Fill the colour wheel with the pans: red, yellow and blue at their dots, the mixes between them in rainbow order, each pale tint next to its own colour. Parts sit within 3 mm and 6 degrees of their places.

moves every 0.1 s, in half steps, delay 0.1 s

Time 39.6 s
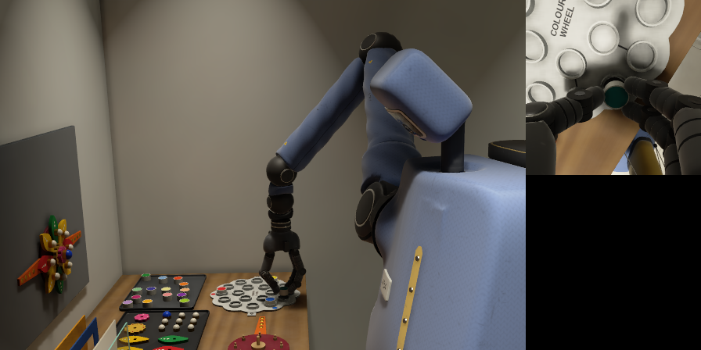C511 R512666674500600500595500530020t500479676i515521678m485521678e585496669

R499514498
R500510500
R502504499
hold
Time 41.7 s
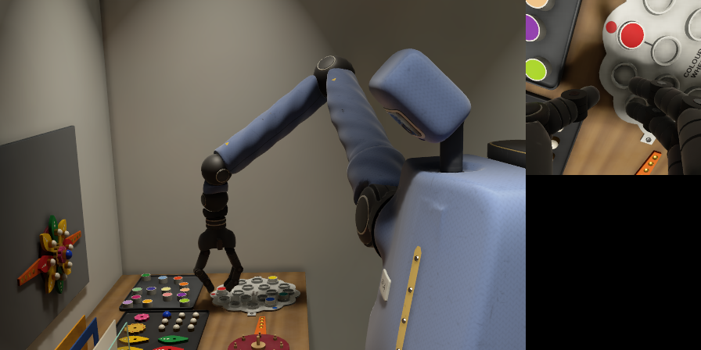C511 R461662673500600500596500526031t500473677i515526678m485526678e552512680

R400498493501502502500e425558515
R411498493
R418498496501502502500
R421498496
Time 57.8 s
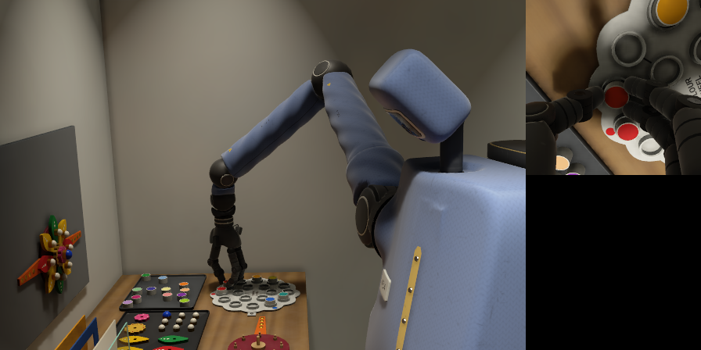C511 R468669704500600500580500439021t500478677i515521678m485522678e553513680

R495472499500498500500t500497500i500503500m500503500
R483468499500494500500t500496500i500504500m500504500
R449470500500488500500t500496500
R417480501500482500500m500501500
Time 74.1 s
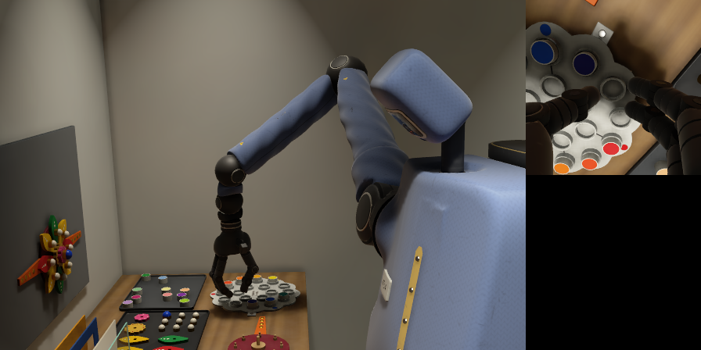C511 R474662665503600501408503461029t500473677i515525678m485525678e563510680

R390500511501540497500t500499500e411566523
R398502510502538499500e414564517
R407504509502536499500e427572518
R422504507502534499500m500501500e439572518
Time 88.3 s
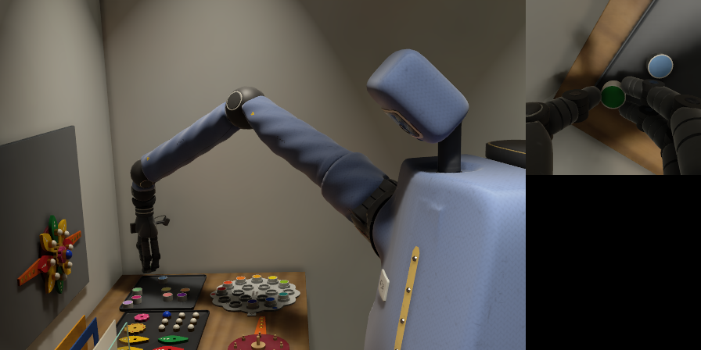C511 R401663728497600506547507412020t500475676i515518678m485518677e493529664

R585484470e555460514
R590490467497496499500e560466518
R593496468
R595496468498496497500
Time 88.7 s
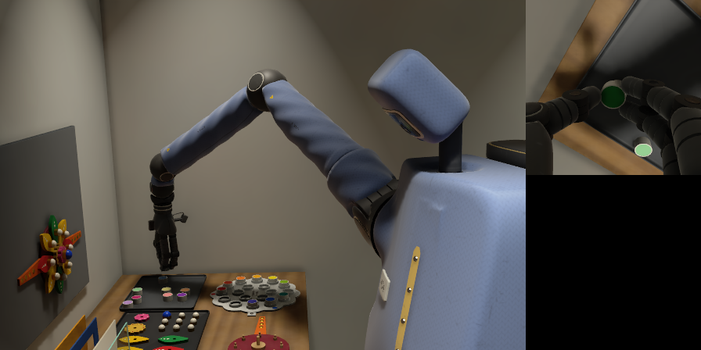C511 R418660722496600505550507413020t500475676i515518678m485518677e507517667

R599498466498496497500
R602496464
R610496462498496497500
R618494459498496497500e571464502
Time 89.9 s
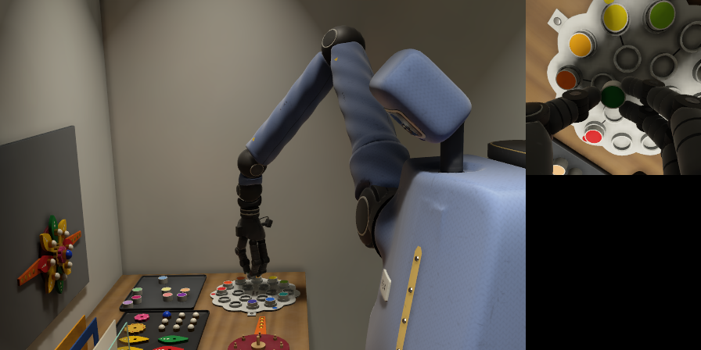C511 R491661696498600502558503419020t500475676i515518678m485518677e559491665

R612510461498496497500e542480484
R591512469496494498500e530490491
R564510478
R538510486
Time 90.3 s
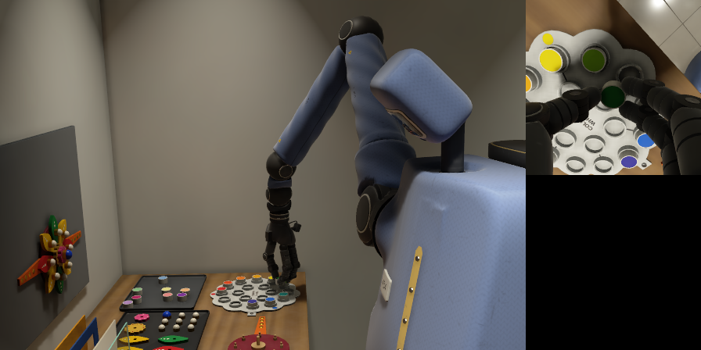C511 R512664689499600501561501420020t500475676i515518678m485518677e570485661

R517504494499498498500
R507500496
hold
hold
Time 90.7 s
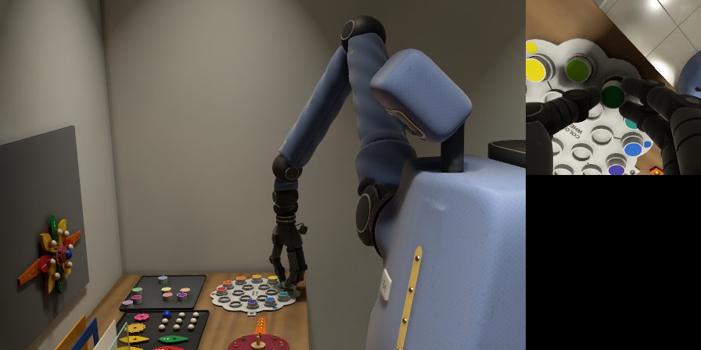C511 R516665688500600500561500421020t500475676i515518678m485518677e572485660

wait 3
R500498500
hold
R499498498
hold
R502498499
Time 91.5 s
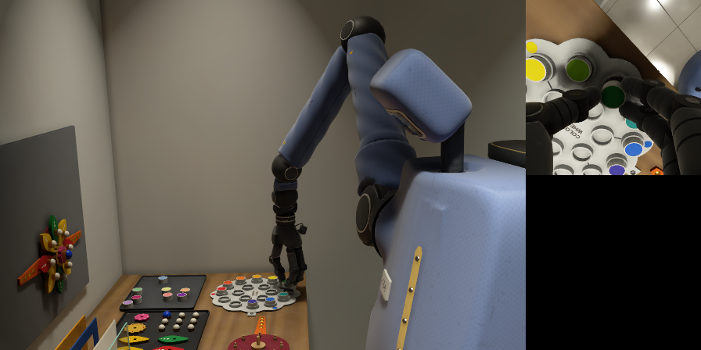C511 R516665688500600500561500421020t500475676i515518678m485518677e571485660

hold
R503498498
R504500495i500494498
R504504495
R504508495
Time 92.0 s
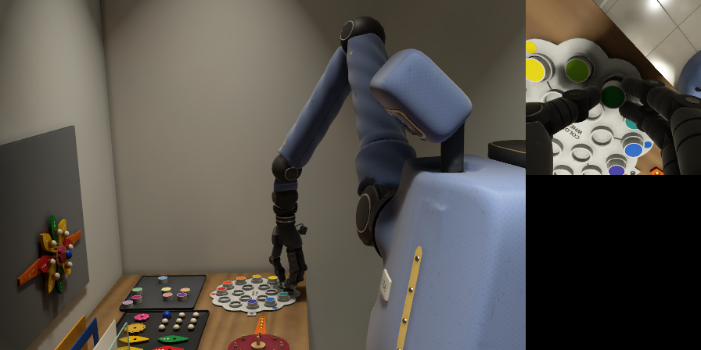C511 R516665688500600500561500421020t500475676i515518678m485518677e571485661

R502510496
R502512496
R501510497
R502508499
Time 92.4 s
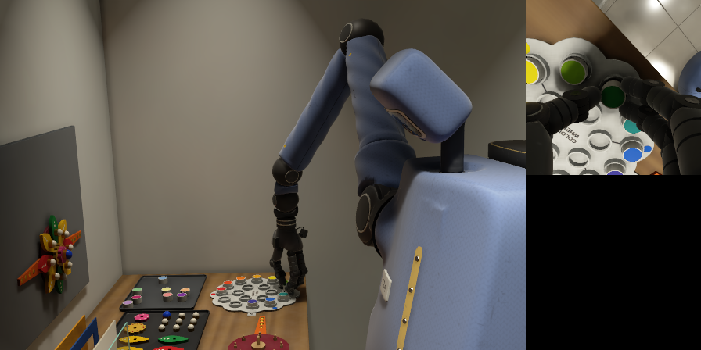C511 R516668687500600500561500421020t500475676i515518678m485518677e571487662

R502504499
hold
hold
R502498499t500504499i500496499m500498500
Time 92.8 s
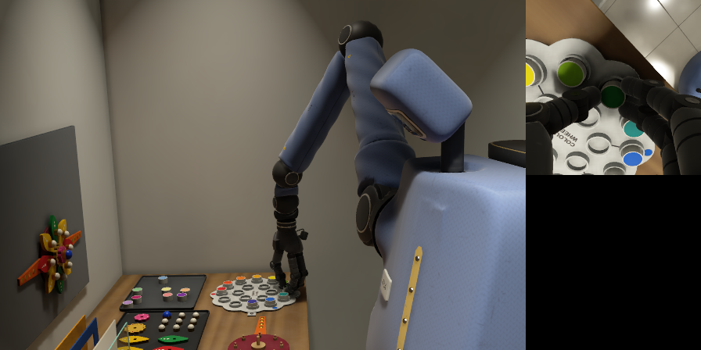C511 R516669687500600500561500421020t500474676i515517677m485517677e570488663

R502496499t500501500i500499500m500499500
R501490497t500499500i500501500m500501500
R501484497t500498500i500502500m500503500
R496474498t500497500i500503500m500503500
R485468498
R457470495500498500500t500499500i500506500m500505500
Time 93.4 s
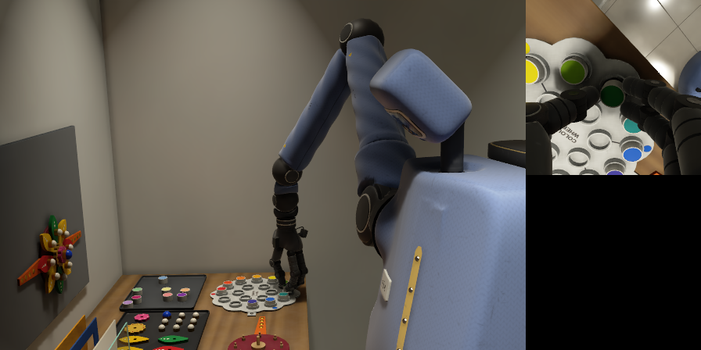C511 R516667687500600500561500421025t500472676i515519678m485520678e571486661

R427476495t500502500m500505500
R400486493500496500500
R384494493i500502500
R378498492500496500500m500501500e422534526
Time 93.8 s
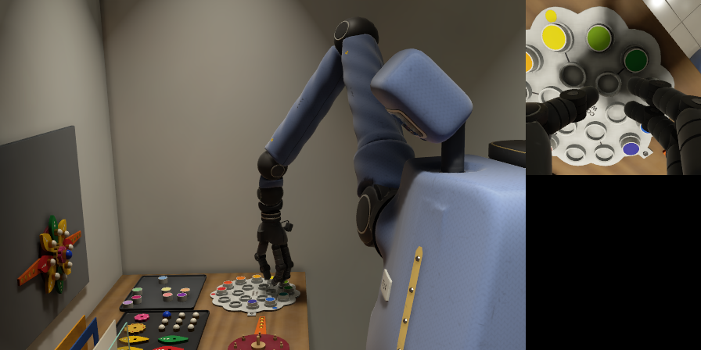C511 R502662686500600500563500422030t500472676i515525678m485524678e565486662

R377498490e420536522
R377496490501496502500m500501500e421538520
R380496491e423542519
R380498491501496502500e421542517
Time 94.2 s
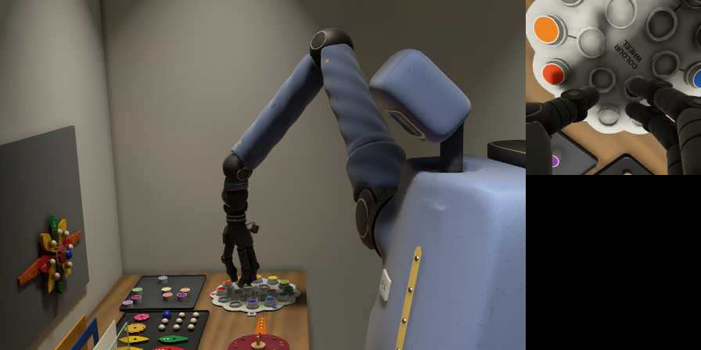C511 R476662685501600500565500424030t500473676i515525678m485525678e549493665

R380500491e417546513
R383504491499496503500e416546508
R390506492
R411506493501498502500
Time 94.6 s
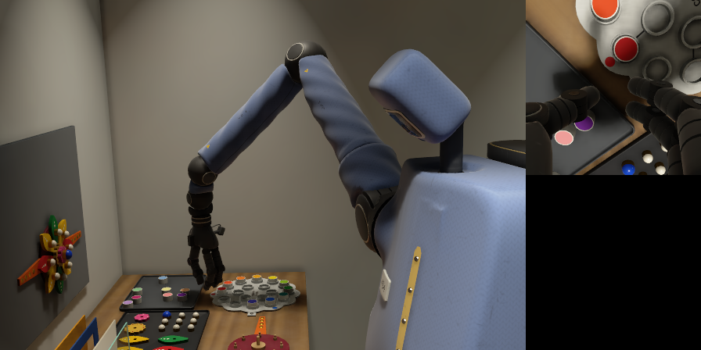C511 R450663684501600500566499425030t500473676i515526678m485526678e532500667

R436504494501498502500
R463502497
R485500498
R496498498501498502500
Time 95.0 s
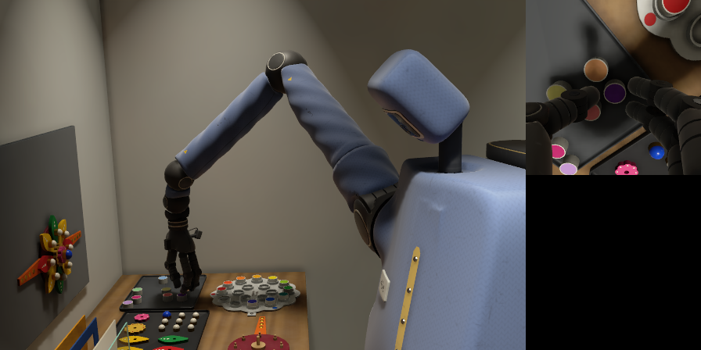C511 R435665683501600500567499426030t500473676i515526678m485526678e520505666

hold
hold
hold
R503498498
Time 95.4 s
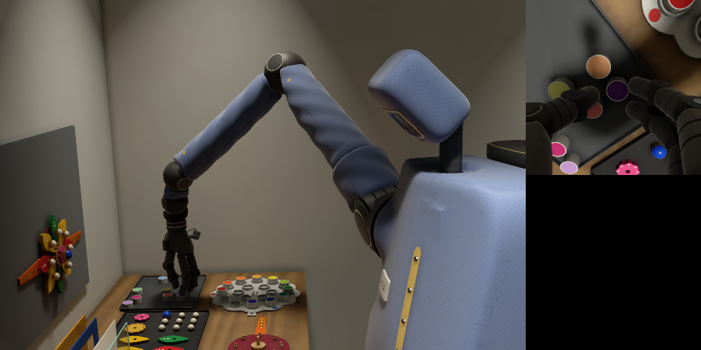C511 R434665683500600500568500427030t500473676i515526678m485526678e520506666

R504502495
R503506493
R501508495
R502512496
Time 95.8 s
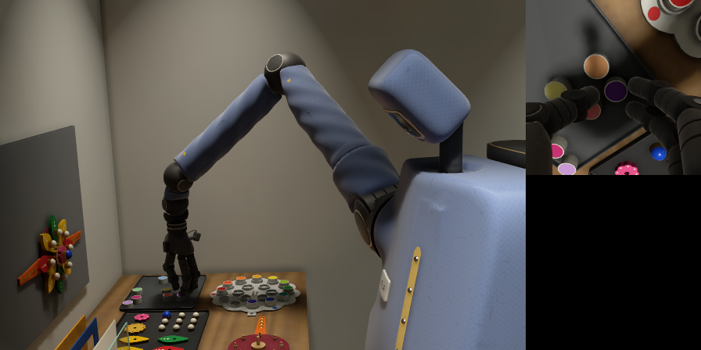C511 R434666682500600500568500427030t500473676i515526678m485526678e519506666

R503516498
R503514498
R502510499
hold
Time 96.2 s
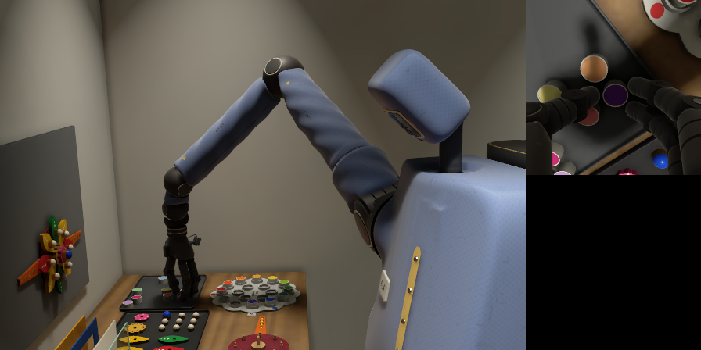C511 R434670682500600500568500427030t500473676i515526678m485526678e518508667

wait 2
R503496498
hold
R503496498
hold
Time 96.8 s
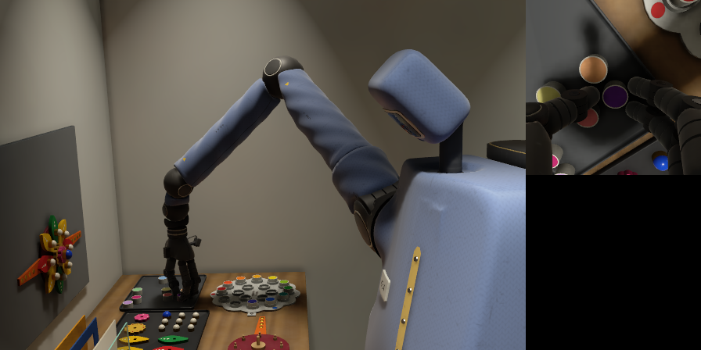C511 R435670682500600500568500427030t500473676i515526678m485526678e518509668

hold
R503496498t500504500i500496500m500497500
Rm500496500
Rt500505500i500496500m500496500
Rt500505500i500496500m500496500
Rt500499500i500496500m500496500
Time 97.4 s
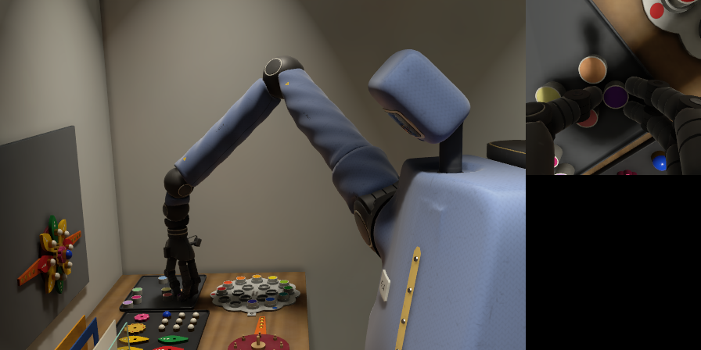C511 R435670682500600500568500427023t500477676i515522678m485523678e518509668

Rt500501500i500499500m500499500
Rt500504498i500498499m500498499
Rt500509497i500497498m500497498
R502496499t500509497i500495498m500495498
R502488499
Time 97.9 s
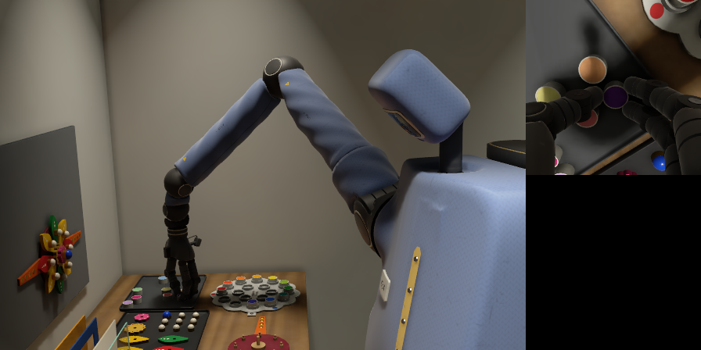C511 R435670682500600500568500427020t500478676i515521678m485522678e518509668

R503480498
R503468498
R507460496500498500500
R520458490500490500500e514474489
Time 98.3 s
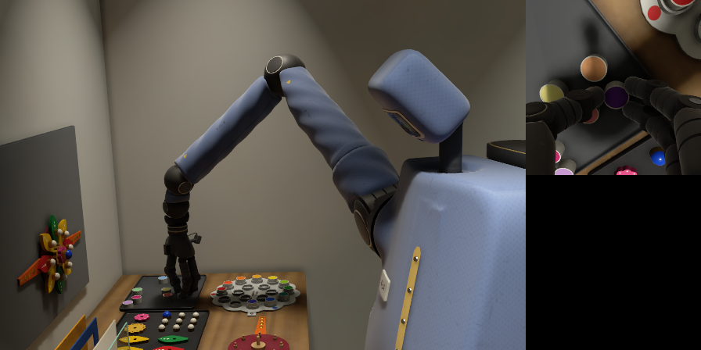C511 R435667682500600501568500427020t500479676i515521678m485522678e520507667

R539464483500482500500e525468487
R566474474500476500500e539466491
R588486468500472500500e550468493
R598494464500470500500e550468493
